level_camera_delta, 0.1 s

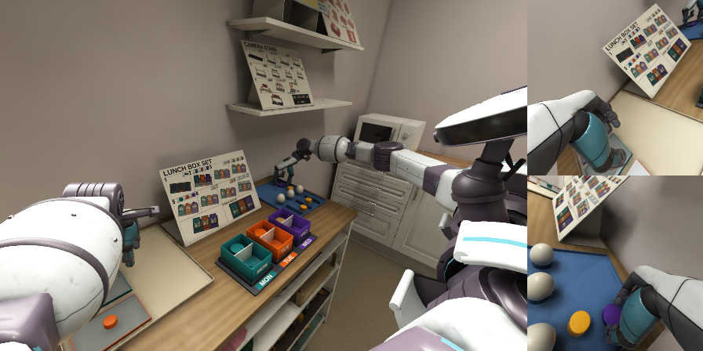R 151 602 1256, 0 100 -4, -100 0 -2, 25, tips 21 26 153, 22 90 154, 9 54 84. L -328 472 495, 0 100 0, 41 0 -91, 43, tips 22 -26 153, 34 -90 155, 9 -90 154. Base. Camera 628, 3 41 91, 100 -7 0

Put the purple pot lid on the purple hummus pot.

R499481497500500500485t500505499i501495499m500501497 L500500500500500500501t500500500i500500499 B500500500
